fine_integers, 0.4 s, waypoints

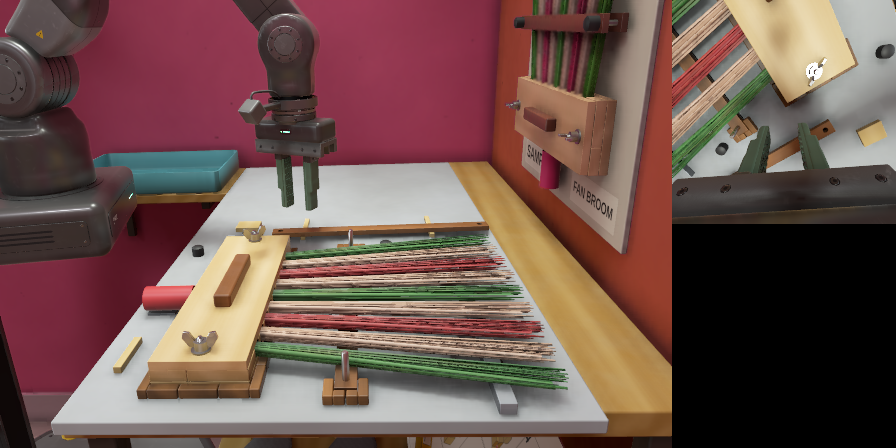R 465 -170 100, 0 0 -100, -79 61 0, 31. Base. Camera 406 -969 349, 13 93 -34, 99 -15 -4
46461,-17048,10045,13847,-28194,54,3091,0,0,0

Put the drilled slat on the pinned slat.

50667,-15810,10004,22243,-22146,24,3091,-5,-7,0
